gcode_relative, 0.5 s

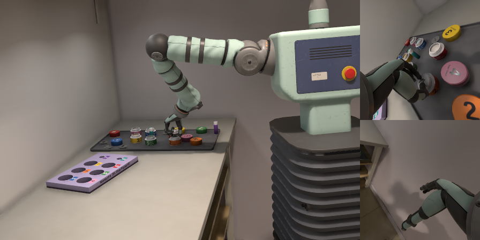R 379 -136 163, 0 0 -100, 100 0 0, 81, tips 13 -10 103, 18 89 104, 3 90 105. L 311 505 37, -1 0 -100, -59 -81 0, 5, tips 14 -26 90, 15 -49 91, 6 -36 60. Base. Camera -1373 551 544, 97 -4 -25, -7 -99 -8

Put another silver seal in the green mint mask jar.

T2 G91 G1 X-4.5 Y10.0 Z16.1 A0.0 B0.0 C0.0 S5.3
T2 M100 (thumb) 0.1 1.1 1.3
T2 M100 (index) -1.0 -5.1 1.3
T2 M100 (middle) -0.5 0.0 2.3
